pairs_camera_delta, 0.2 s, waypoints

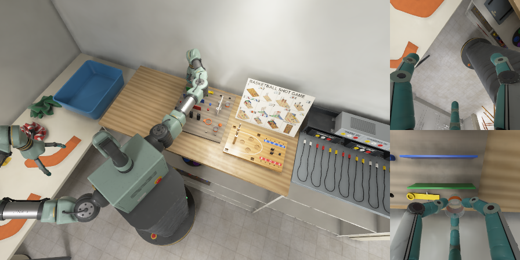R -9 -358 1531, 1 48 87, -64 -67 37, 31, tips 0 -24 146, 20 12 146, -20 11 146. L -712 136 1010, 0 49 87, 65 -66 37, 142, tips 0 82 147, 71 -41 147, -71 -41 147. Base. Camera 1277, 0 -49 -87

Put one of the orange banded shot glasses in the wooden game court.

R: position x=+12 y=+13 z=-35 rotation rx=-0.1 ry=-4.6 rz=-8.2 grip=-15 thumb thumb_x=+0 thumb_y=+12 thumb_z=-5 index index_x=-15 index_y=-9 index_z=-7 middle middle_x=+15 middle_y=-8 middle_z=-7 | L: position x=+0 y=+0 z=-1 | base forward=+0 left=+0 turn_left=+0.0
